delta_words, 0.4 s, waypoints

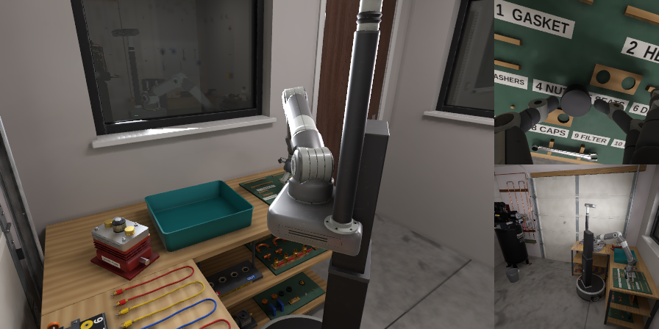R 261 709 1512, 0 100 0, 72 0 69, 61, tips 0 -43 168, 30 125 157, 0 41 170, -30 125 157. Base. Camera 753, 0 35 94, 100 0 0

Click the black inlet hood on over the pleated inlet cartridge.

R down 12 tipaway 0 open 1t500501500i500500500m500500500r500501500 B500500501
